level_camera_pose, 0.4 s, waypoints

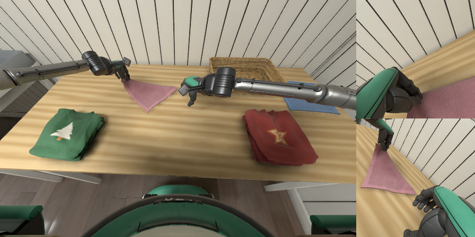R 38 370 371, -17 98 13, -33 -18 93, 51, tips 15 14 125, 21 80 125, 4 80 125, -13 80 122, -28 82 109. L -272 398 544, 9 97 22, 11 21 -97, 0, tips 13 -44 124, 21 -49 125, 1 -53 127, -13 -47 122, -27 -49 110. Base. Head 0 49. Camera 500, 0 82 57, 100 0 0
R509593343483598513467482593051t500500500i500500500m500500500r500500500l500500500 L432600386509597522511521403000t500500500i500500500m500500500r500500500l500500500 B500500500 E500500

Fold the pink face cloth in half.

R509593343484598512467483593051 L431600386508597522511521403000t507464481i499518491m504515492r500499500
